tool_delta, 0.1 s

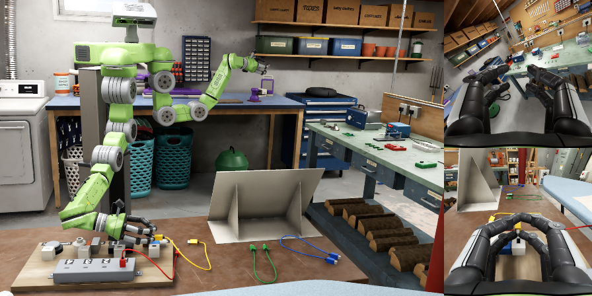R -205 621 1207, 97 23 11, 12 -1 -99, 0, tips 18 0 142, 18 9 143, -18 8 145, -18 -9 145. L 237 140 2292, 76 10 65, 53 48 -70, 29, tips 18 23 147, 18 -23 146, -18 -23 146, -18 23 146. Base. Camera 726, 1 26 97, 100 -4 0

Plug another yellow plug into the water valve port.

R500500500t500497500i500501500m500494497r500507497 L500500500 B500500500
